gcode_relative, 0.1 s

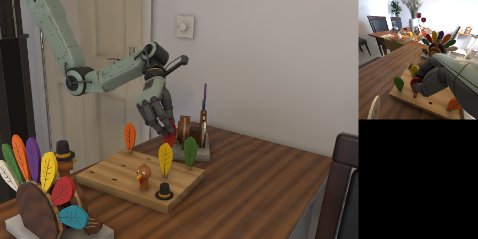R 680 -278 137, 47 -16 -87, -23 -97 5, 1, tips 19 45 148, 31 64 150, 8 65 149, -13 50 70. Camera 925 -1183 477, -22 92 -32, 97 24 4

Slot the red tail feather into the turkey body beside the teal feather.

G91 G1 X1.3 Y9.8 Z5.6 A-1.4 B1.2 C3.5 S0.2
